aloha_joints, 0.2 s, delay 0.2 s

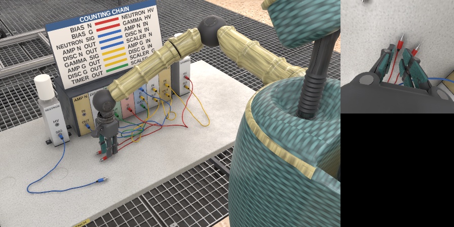R joints 102 10 62 90 -75 -62 -20, 733 152 36, -1 7 -100, 100 6 0, 23. Torso joints 642. Camera -209 644 961, 61 -53 -59, -67 -74 -3
[1.781, 0.167, 1.090, 1.563, -1.310, -1.075, -0.346, 0.20, 0.642]

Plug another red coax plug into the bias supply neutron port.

[1.766, 0.158, 1.070, 1.553, -1.320, -1.050, -0.342, 0.20, 0.642]
